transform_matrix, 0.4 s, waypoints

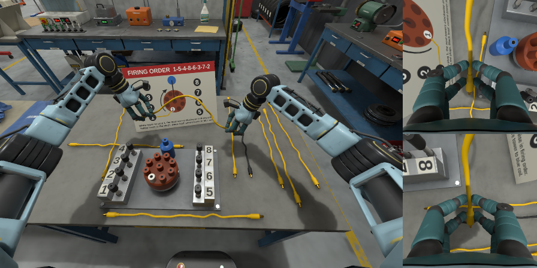R 568 -124 119, 4 33 -94, 99 -11 0, 3, tips 19 -10 129, 19 9 129, -19 13 131, -19 -12 131. L 606 222 167, 5 -36 -93, -99 -12 0, 3, tips 19 11 130, 19 -9 129, -19 -13 130, -19 12 130. Base. Head 0 49. Camera 134 1 590, 66 0 -75, 0 -100 0
right matrix: 0.102 0.994 0.036 0.568 0.937 -0.108 0.331 -0.124 0.333 0.000 -0.943 0.119; gripper: 0.003; thumb: 0.019 -0.010 0.129; index: 0.019 0.009 0.129; middle: -0.019 0.013 0.131; ring: -0.019 -0.012 0.131
left matrix: 0.115 -0.992 0.045 0.606 -0.924 -0.123 -0.362 0.222 0.365 0.000 -0.931 0.167; gripper: 0.003; thumb: 0.019 0.011 0.130; index: 0.019 -0.009 0.129; middle: -0.019 -0.013 0.130; ring: -0.019 0.012 0.130
base: 0.000 0.000 0.000
head: -0.002 0.851

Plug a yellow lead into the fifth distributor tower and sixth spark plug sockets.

right matrix: 0.101 0.994 0.038 0.567 0.938 -0.108 0.331 -0.125 0.333 0.002 -0.943 0.120; gripper: 0.000; thumb: 0.019 0.009 0.119; index: 0.019 -0.019 0.112; middle: -0.019 -0.019 0.111; ring: -0.019 0.021 0.111
left matrix: 0.114 -0.992 0.046 0.605 -0.925 -0.123 -0.361 0.222 0.364 -0.002 -0.932 0.168; gripper: 0.000; thumb: 0.019 -0.008 0.120; index: 0.019 0.018 0.112; middle: -0.019 0.018 0.112; ring: -0.019 -0.019 0.112
base: -0.057 -0.023 -0.110
